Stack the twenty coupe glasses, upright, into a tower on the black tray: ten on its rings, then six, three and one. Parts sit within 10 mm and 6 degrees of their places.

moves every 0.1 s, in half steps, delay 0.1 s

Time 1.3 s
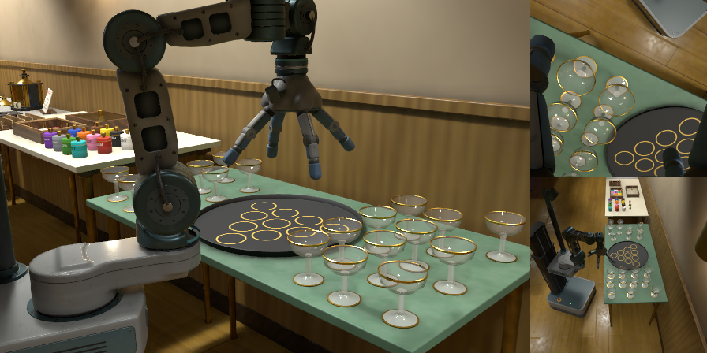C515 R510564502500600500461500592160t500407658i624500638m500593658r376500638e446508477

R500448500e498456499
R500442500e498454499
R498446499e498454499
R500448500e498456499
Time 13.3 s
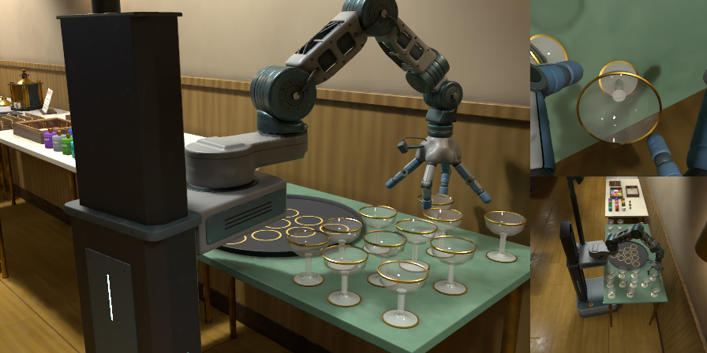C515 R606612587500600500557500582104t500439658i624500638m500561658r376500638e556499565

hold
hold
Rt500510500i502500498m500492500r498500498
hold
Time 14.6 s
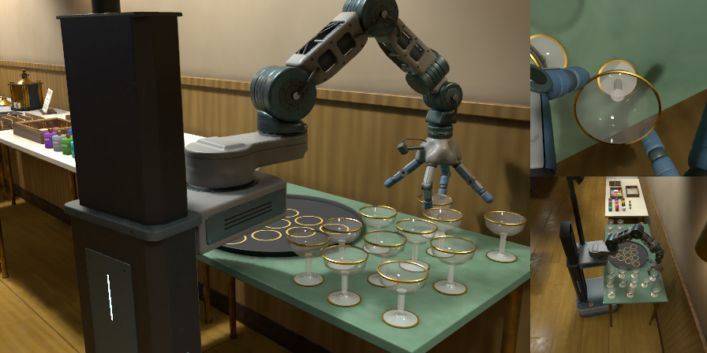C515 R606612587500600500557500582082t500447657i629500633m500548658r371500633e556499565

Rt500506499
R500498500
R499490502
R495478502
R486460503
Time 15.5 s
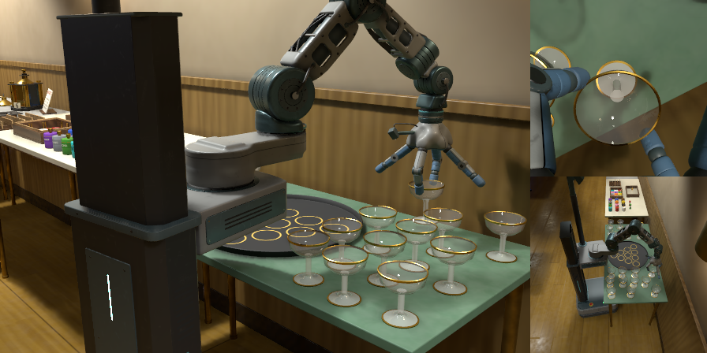C515 R596601589500600500557500582082t500448657i630500632m500548658r370500632e545489565

R399484518
R396490519
R396494519
R394498518
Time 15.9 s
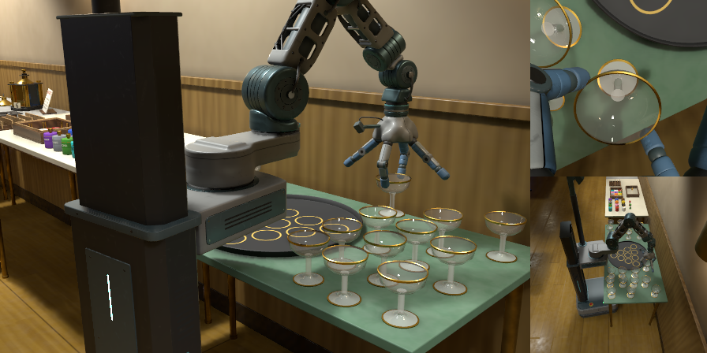C515 R574598592501600500557500582082t500448657i630500632m500548658r370500632e531481566

R396502519
R401506519e436484516
R408506517
R425506514
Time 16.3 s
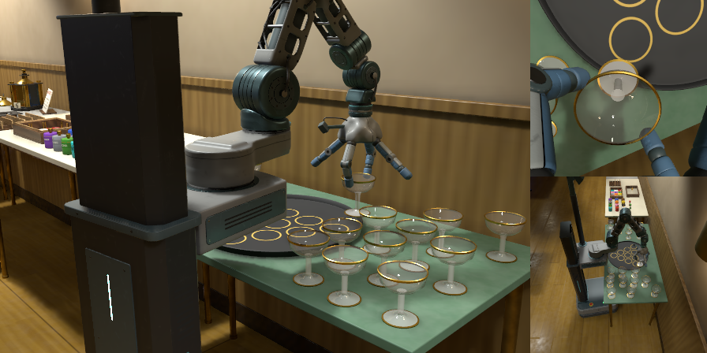C515 R553600596500600500557500582082t500448657i630500632m500548658r370500632e517478569

R444506509
R461506505
R475502507
R488500502
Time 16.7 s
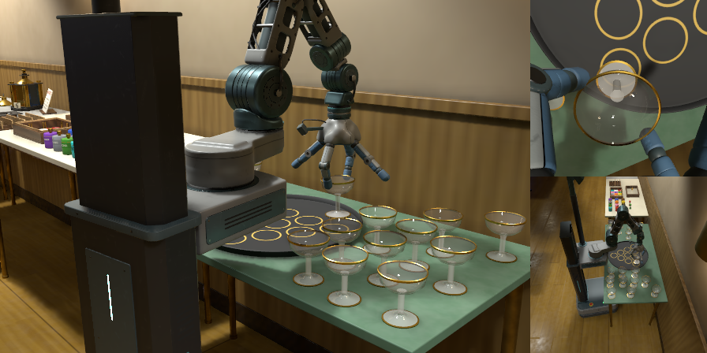C515 R544601598500600500557500582082t500448657i630500632m500548658r370500632e512477570

hold
hold
hold
R501528503
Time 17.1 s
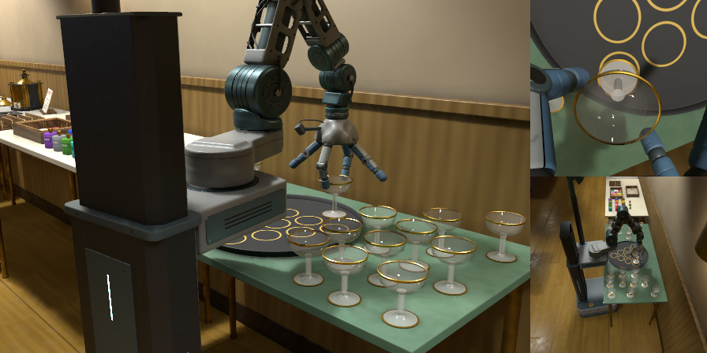C515 R543601598500600500557500582082t500448657i630500632m500548658r370500632e512477570

R500554504
R500550504
R501528503
R500512500
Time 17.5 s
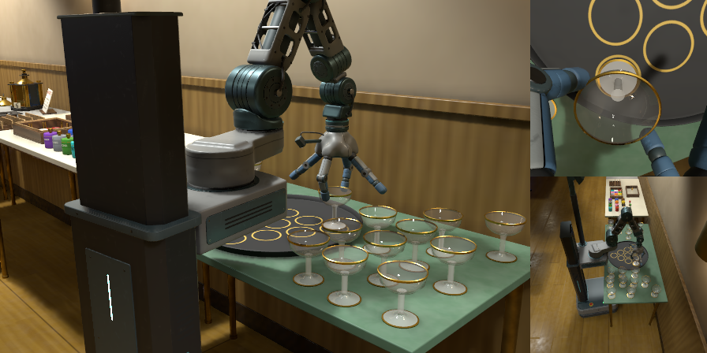C515 R543610599500600499557501582082t500448657i630500632m500548658r370500632e519481577

R500506500
R500504500
hold
hold
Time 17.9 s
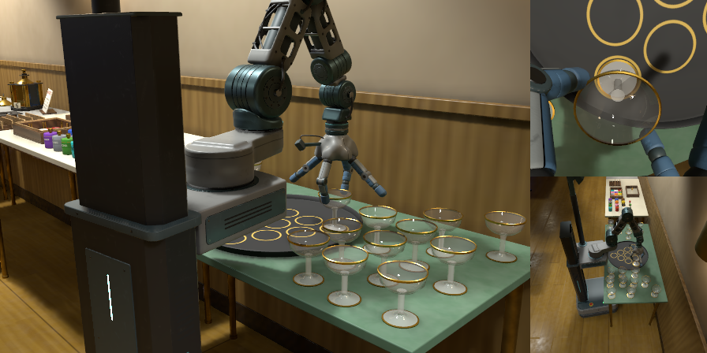C515 R543611599500600500557500582082t500448657i630500632m500548658r370500632e519481577

Rt500490500m500508501
Rt500487500
Rt500487500
Rt500495500m500506500
Rt500501500m500505499
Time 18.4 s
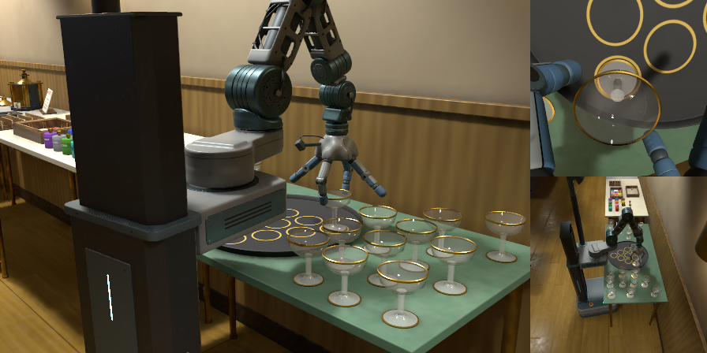C515 R543611599500600500557500582102t500435657i630500632m500555659r370500632e519481577

Rt500503500
Rt500503500m500504499
hold
hold
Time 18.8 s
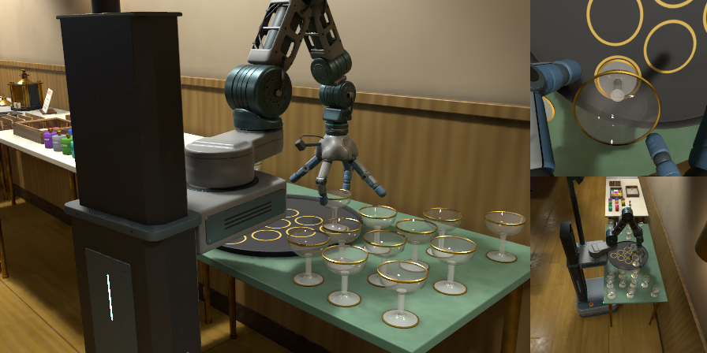C515 R543611599500600500557500582104t500438657i630500632m500561658r370500632e519481577

R500488500
R501472498
R505454489
R514444478
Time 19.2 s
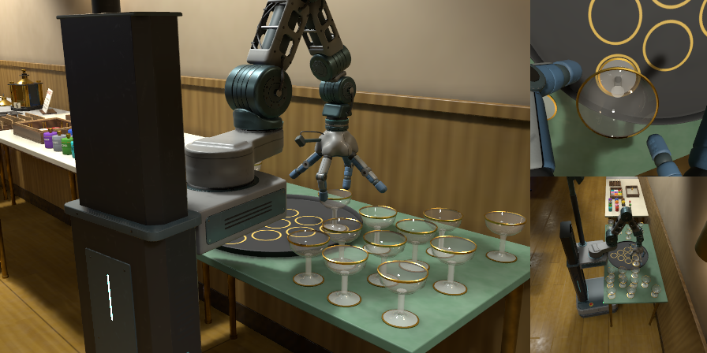C515 R544606598500600500557500582105t500438657i630500632m500562658r370500632e516479573

R529452452500498500500
R543470429500494500500
R554484414500492500500
R556490409500490500500
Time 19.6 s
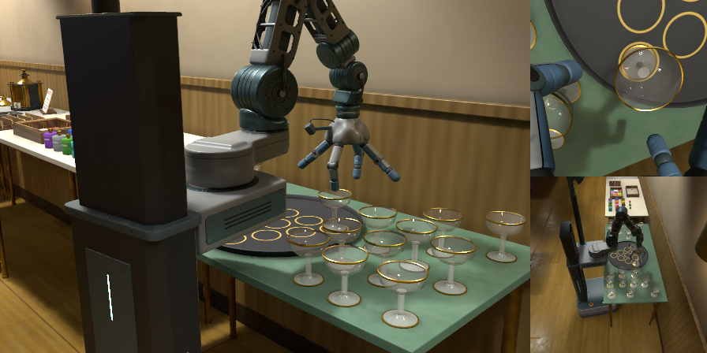C515 R552598585500600500554500584105t500438657i630500632m500562658r370500632e515475562

R557492407500490500500
R557496407500490500500
R556500409498490499500
R556504409498490499500
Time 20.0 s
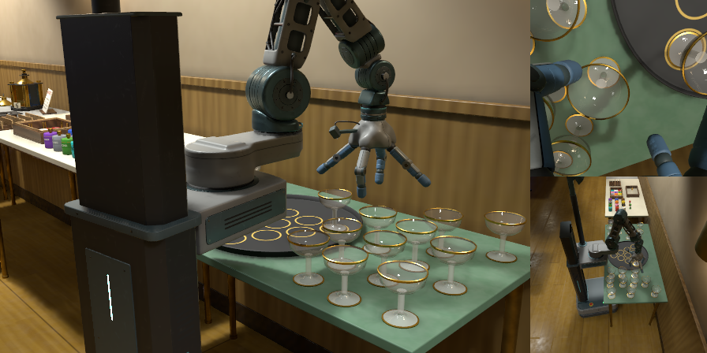C515 R564597565500600501547499588105t500438657i630500632m500562658r370500632e522475551

R556506409498490499500
R556508409500490500500
R553510416500492500500
R546512424500494500500
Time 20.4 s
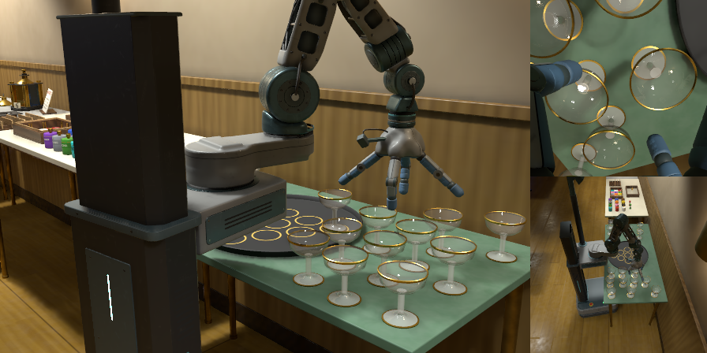C515 R575599546500600501541500591105t500438657i630500632m500562658r370500632e533476540

R534510447498496499500
R520506467
R508502486
hold
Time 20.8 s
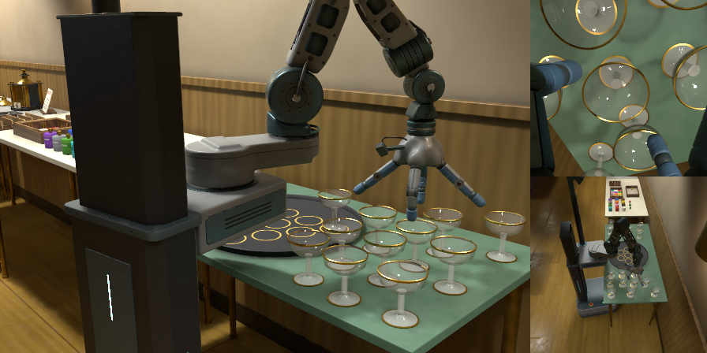C515 R580601538500600500539500592105t500438657i630500632m500562658r370500632e538477536

hold
hold
R500518500
R500538500
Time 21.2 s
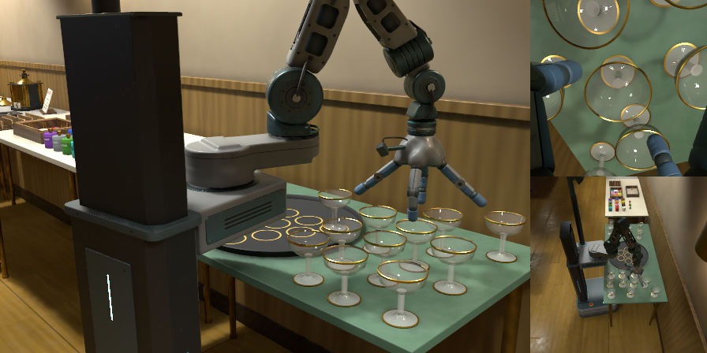C515 R581602538500600500539500592105t500438657i630500632m500562658r370500632e539478536

R500546500
R500542500
R500530500
R500520500
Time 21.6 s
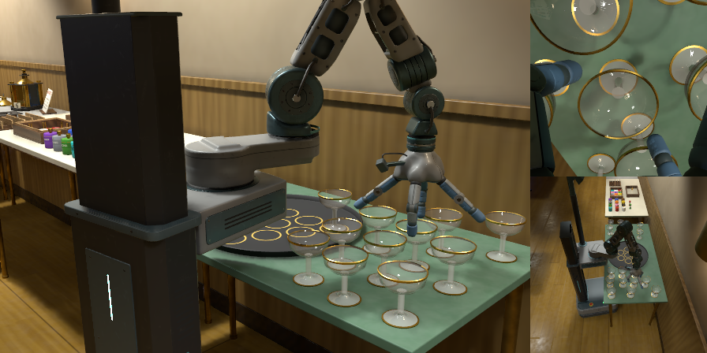C515 R581610538500600500539500592105t500438657i630500632m500562658r370500632e547482536

R500510500
hold
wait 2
Rt500510500m500492500
hold
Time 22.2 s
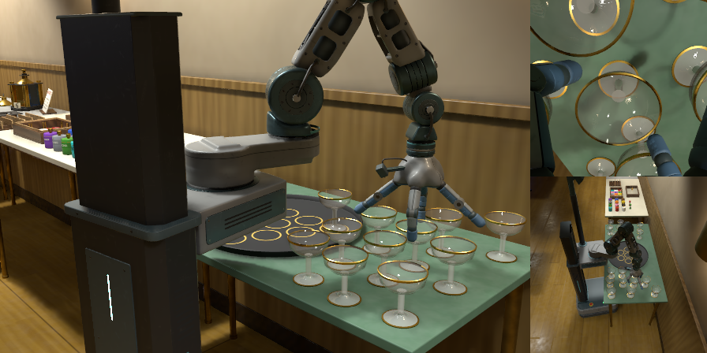C515 R581612538500600500539500592101t500440657i630500632m500560658r370500632e548482536

Rt500510501m500492500
Rt500505500m500493499
Rt500504500m500493500
Rt500504500m500493500
Rt500505500
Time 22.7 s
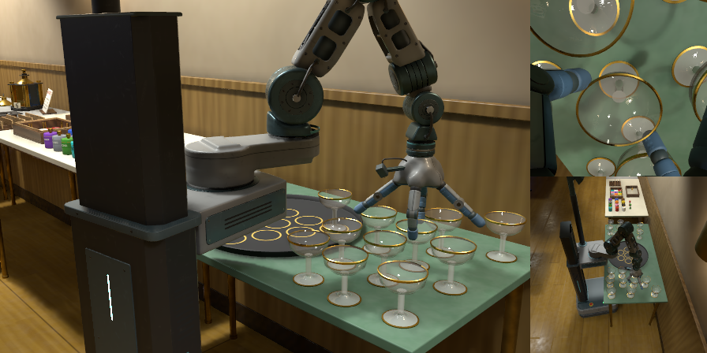C515 R581612538500600500539500592083t500450658i630500632m500552658r370500632e548482536

Rt500506499m500492499
Rt500507499
Rt500508499
hold
Rt500507498
R500498500
R500490500
R500476500
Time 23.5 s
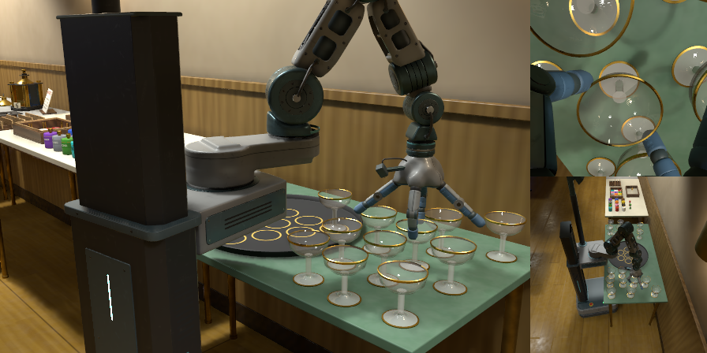C515 R581611538500600500539500592082t500452657i630500632m500553658r370500632e547482536

R500452500
R500430500
R499410502
R496402505
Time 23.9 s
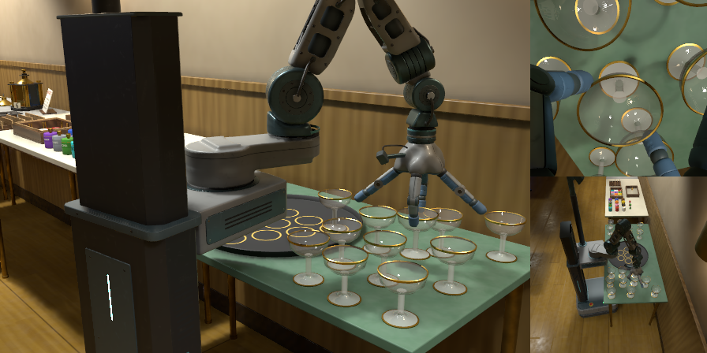C515 R581600538500600500539500592082t500452657i630500632m500553658r370500632e535476536

R488410517
R479426530
R464448554
R448466576
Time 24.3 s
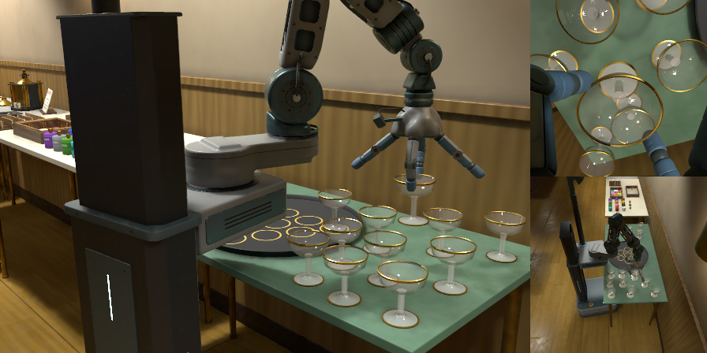C515 R577582542501600500539500592082t500452657i630500632m500553658r370500632e519473538

R439480587
R437488591e446498536
R437492593
R436494594
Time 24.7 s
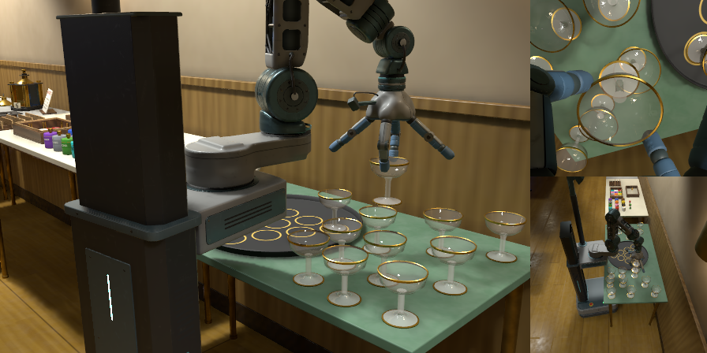C515 R565579561501600500539500592082t500452657i630500632m500553658r370500632e506472545

R437496593
R437498591
R437500593
R437502593
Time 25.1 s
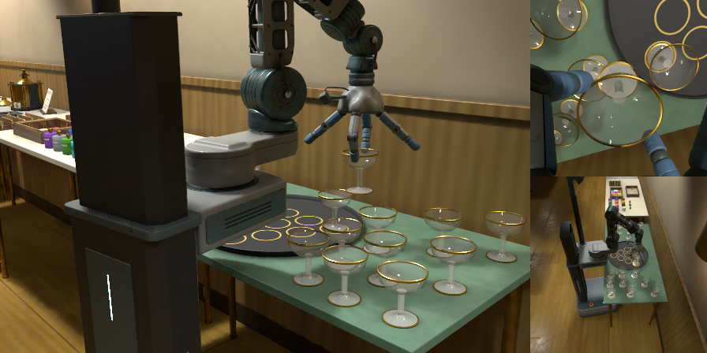C515 R551578580500600499539500592082t500452657i630500632m500553658r370500632e499472551

R437504593
R437504591
R439506587
R443508582
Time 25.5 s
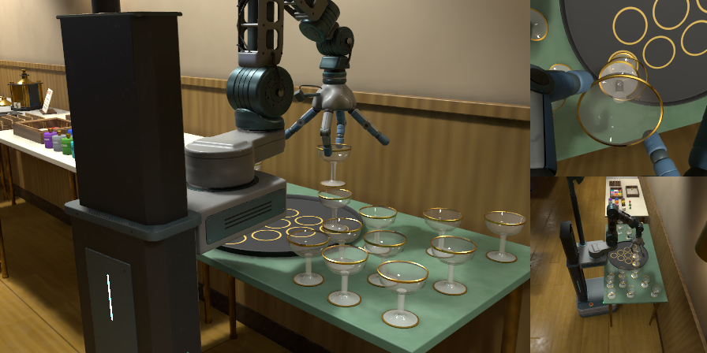C515 R538579600500600499539501592082t500452657i630500632m500553658r370500632e496472559

R453510569
R464512554
R476510535
R487506521
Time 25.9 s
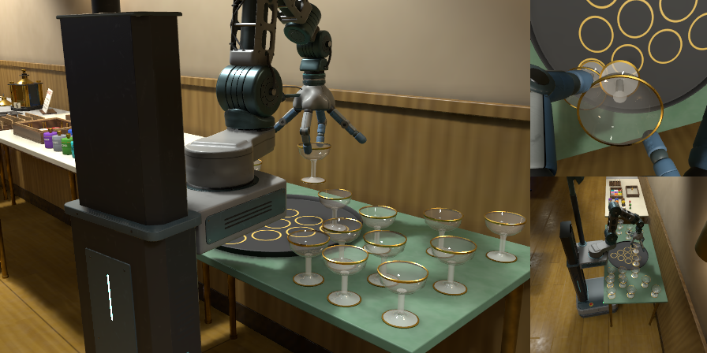C515 R529582614500600499539501592082t500452657i630500632m500553658r370500632e495473567

R494504508
hold
hold
hold
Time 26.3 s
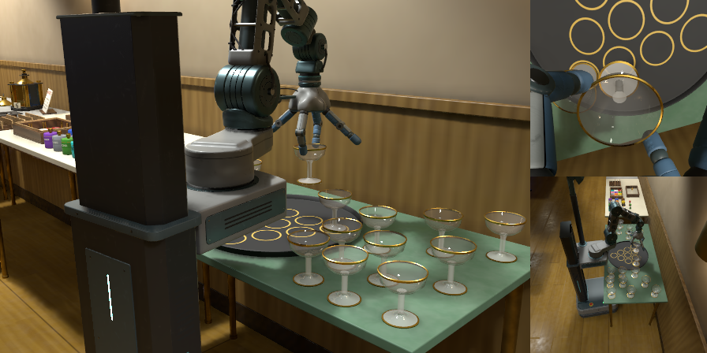C515 R527582615500600500539500592082t500452657i630500632m500553658r370500632e495473568

R498514499
R498530499
R498542499
R500552500
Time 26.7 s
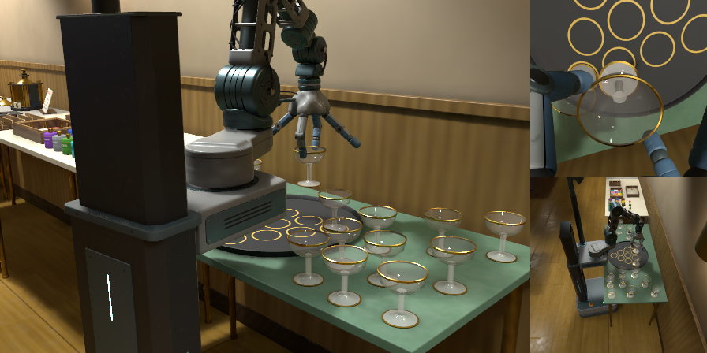C515 R527587615500600500539500592082t500452657i630500632m500553658r370500632e497474571

R500574500
R500590500
R501580498
R501558498
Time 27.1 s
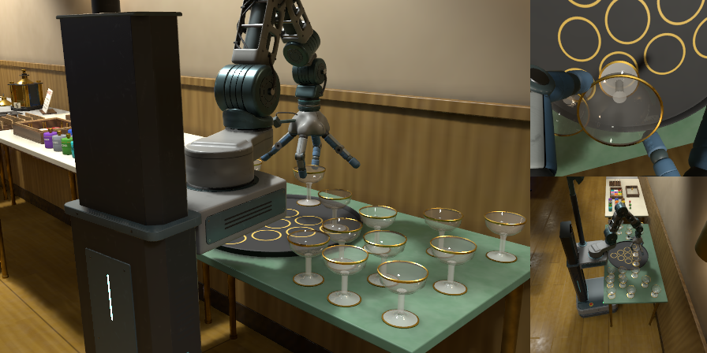C515 R527603615500600499539501592082t500452657i630500632m500553658r370500632e505479582

R501534498
R500522500
R500512500
R500506500
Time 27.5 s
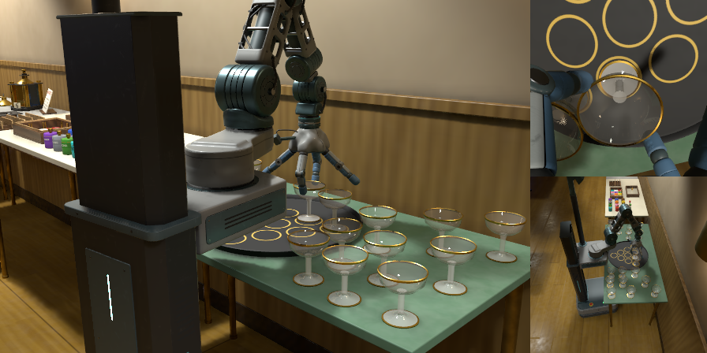C515 R527610615500600500539500592082t500452657i630500632m500553658r370500632e508482586

R500502500
hold
hold
Rt500487501m500508500
hold
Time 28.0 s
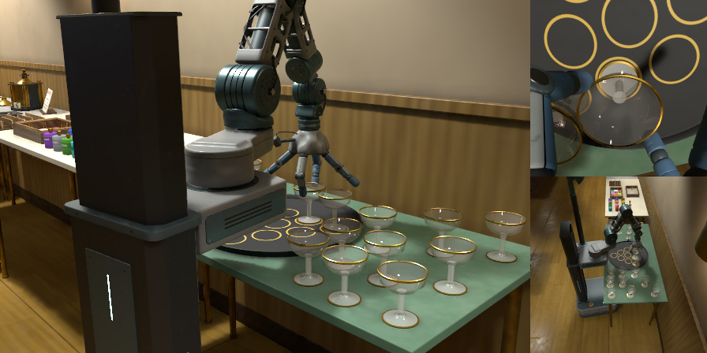C515 R527611615500600500539500592085t500449657i630500632m500553658r370500632e508482587

Rt500487500m500508500
Rt500492500m500507500
Rt500498500m500503500
Rt500501500
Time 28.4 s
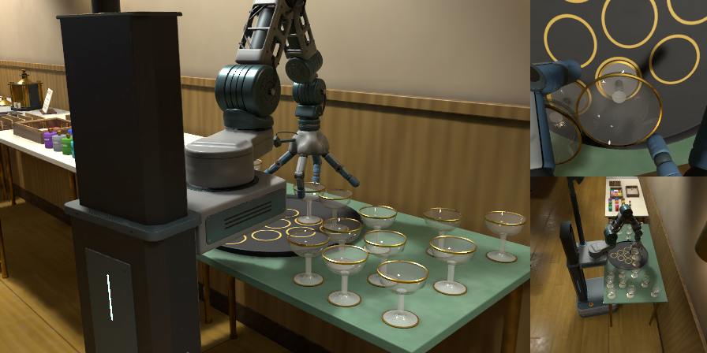C515 R527611615500600500539500592106t500437658i630500632m500562658r370500632e508482587

hold
Rm500500499
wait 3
R500488500
R501474498
R510456491
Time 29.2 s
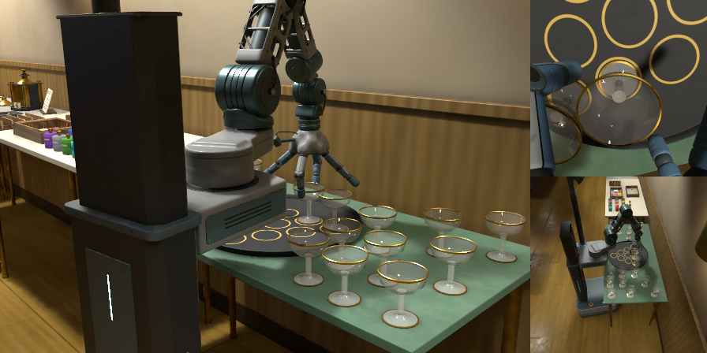C515 R527609615500600500539500592105t500438657i630500632m500562657r370500632e507481585

R522444483500498500500
R545452465500494500500
R566470448500490500500
R579482436499484502500
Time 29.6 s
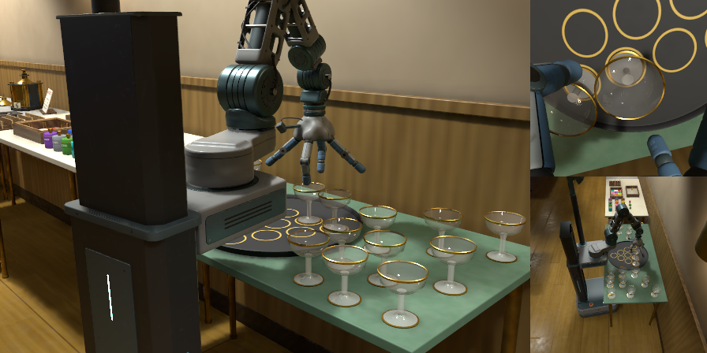C515 R534599610501600500536500593105t500438657i630500632m500562657r370500632e508477574

R585486434499478502500
R585490434500476500500
R585494434500476500500
R586496432498476499500
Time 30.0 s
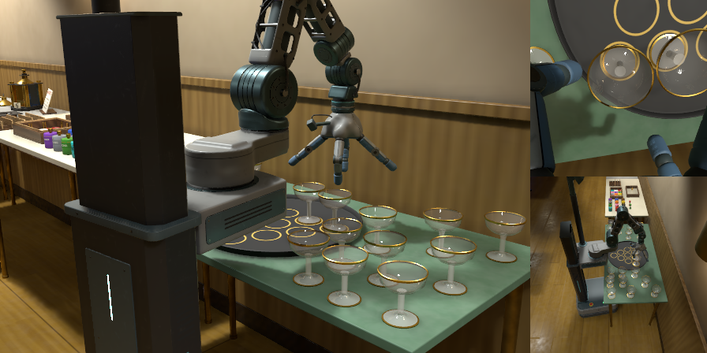C515 R551597596500600500521500598105t500438657i630500632m500562657r370500632e518476565

R586498432499476497500
R585500434501476498500
R585502434500476500500
R586504432500476500500
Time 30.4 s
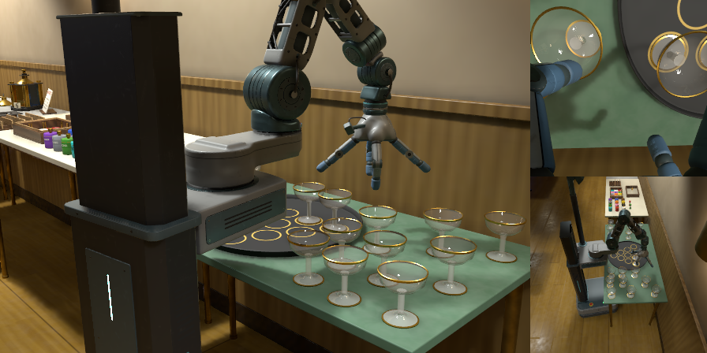C515 R569596582500600501503499600105t500438657i630500632m500562657r370500632e530478557

R586506432498476499500
R583508433498476499500
R582510435501478498500
R579512438501482498500
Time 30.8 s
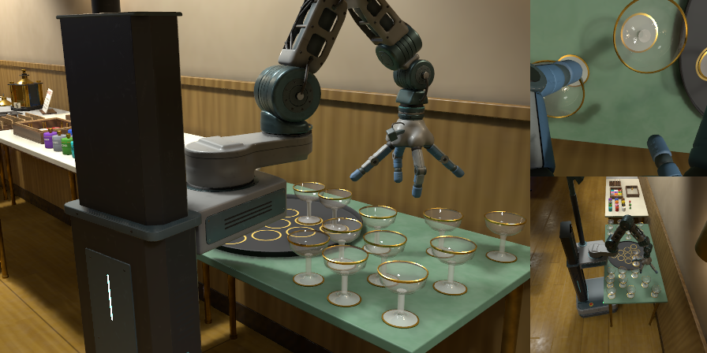C515 R587598568499600500485500599105t500438657i630500632m500562657r370500632e542481549

R569512445501488498500
R549510462
R530506476
R514502488498500499500
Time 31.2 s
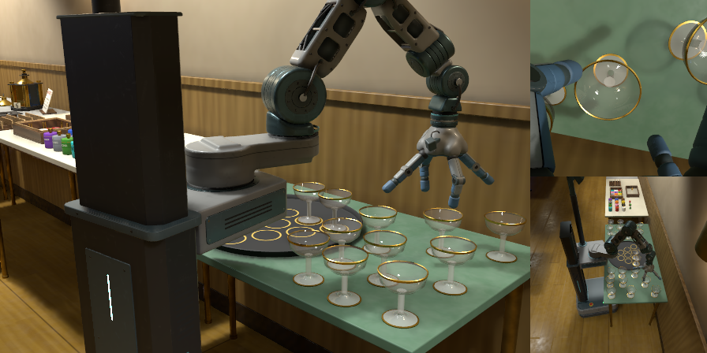C515 R600600558500600501478499597105t500438657i630500632m500562657r370500632e551485544

hold
hold
hold
R500520500
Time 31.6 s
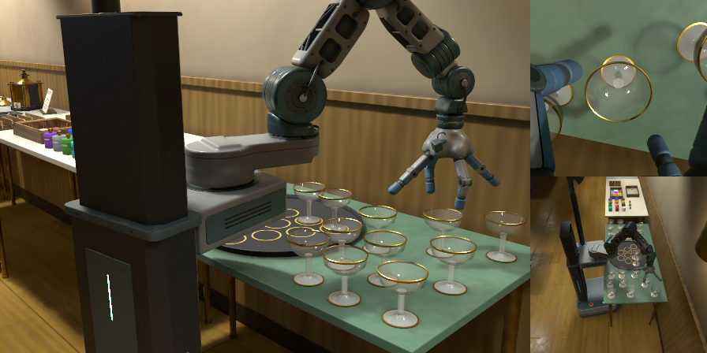C515 R601600557500600500478500597105t500438657i630500632m500562657r370500632e551485544

R500538500
R502546501
R500542500
R500532500
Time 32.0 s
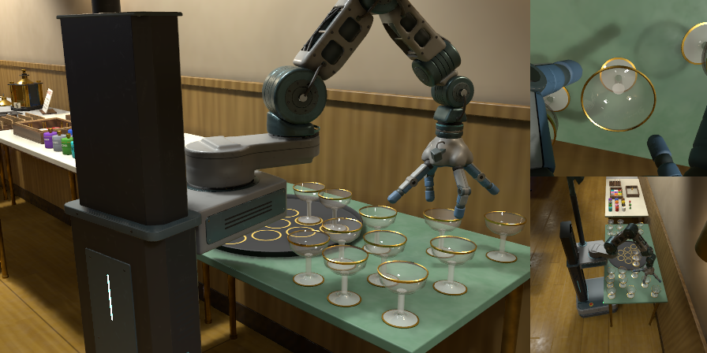C515 R601608557500600500478500597105t500438657i630500632m500562657r370500632e556489545

R500520500
R500510500
hold
hold
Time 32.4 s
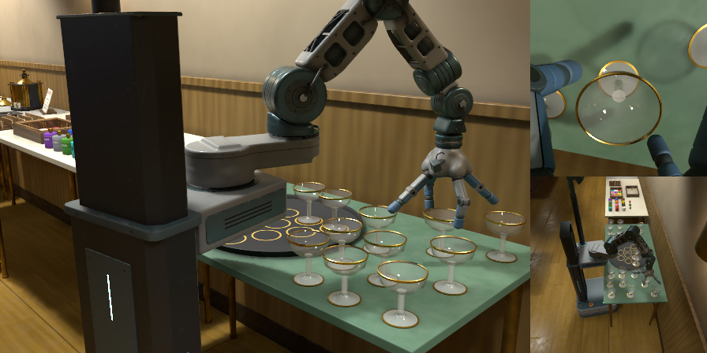C515 R601612557500600500478500597105t500438657i630500632m500562657r370500632e557491546

hold
Rt500511500m500492500
hold
Rm500493500
Rm500494500
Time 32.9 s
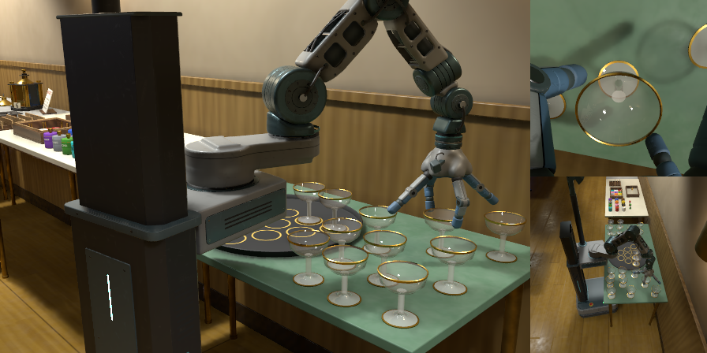C515 R601612557500600500478500597090t500447657i630500632m500556657r370500632e557491546

Rt500502500m500494500
Rt500502500m500494500
Rt500503500m500494500
Rm500494500
Rt500504500m500494500
Rt500505499m500493499
Rm500492499
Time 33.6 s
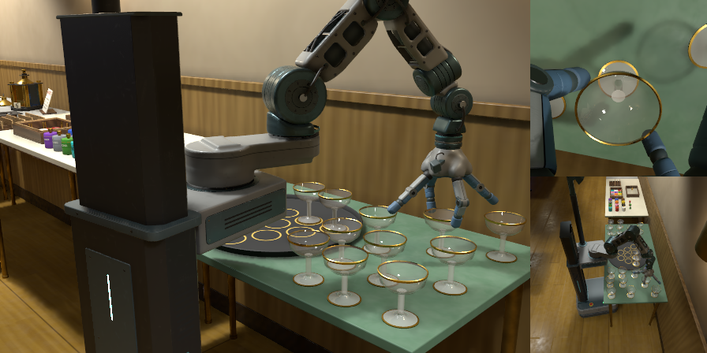C515 R601612557500600500478500597084t500448657i630500632m500551658r370500632e557491546

Rt500506499
R500498500
R499490502
R497478501
R495456502
R487438505
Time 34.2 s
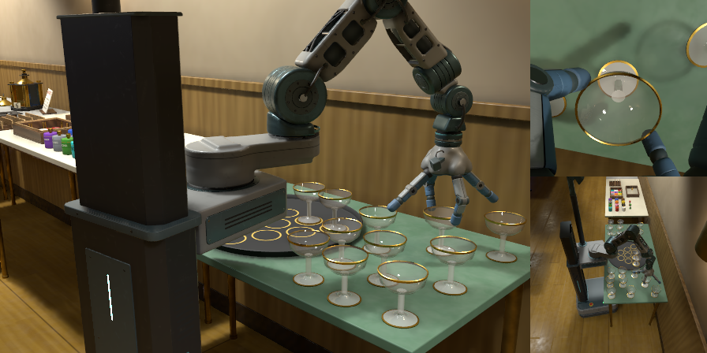C515 R601609557500600500478500597084t500448657i630500632m500551658r370500632e554488545

R473420512500498500500e438458502
R460412518500496500500e422456504
R447412523500494500500
R436420527500490500500
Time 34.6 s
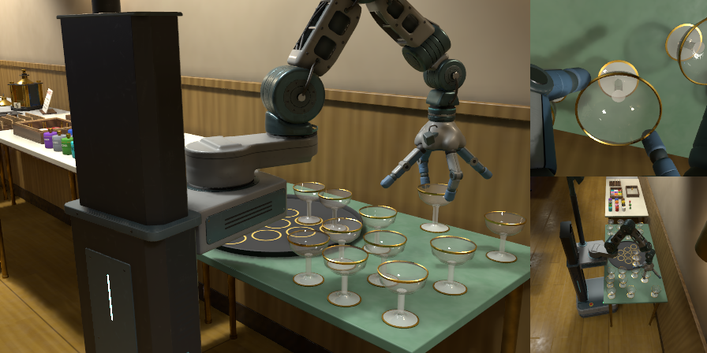C515 R595592560501600500476500597084t500448657i630500632m500551658r370500632e539479545

R422440534499486502500
R410460542499482502500
R405478544499480502500
R403490543499480502500
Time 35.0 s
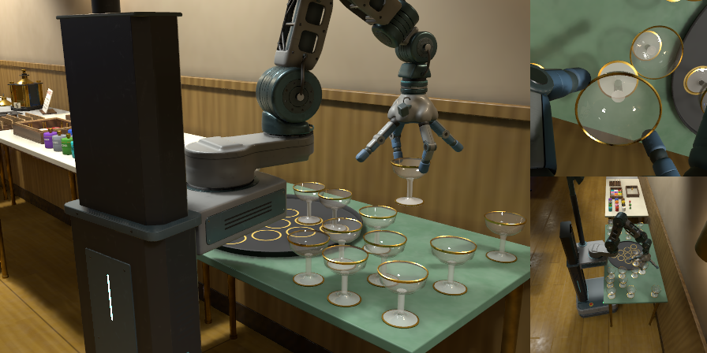C515 R578581567501600500466500594084t500448657i630500632m500551658r370500632e520473546

R401496545501480503500
R401498545501480503500
R401498545499480502500
R403498543499480502500
